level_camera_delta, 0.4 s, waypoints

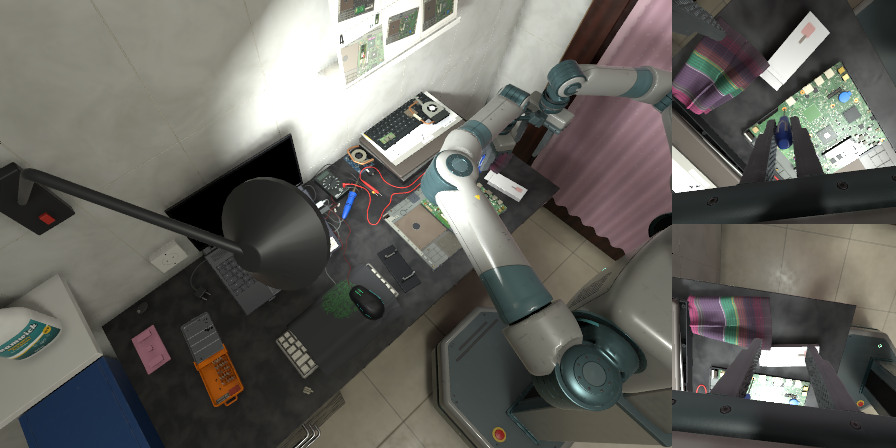R 545 983 786, 0 100 0, 64 0 -77, 61. L 410 1013 744, 0 100 -1, 18 -1 -98, 19. Base. Camera 1131, -5 88 47, 100 5 0

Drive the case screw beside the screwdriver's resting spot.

R500500500 L500502499500585500481 B500500500
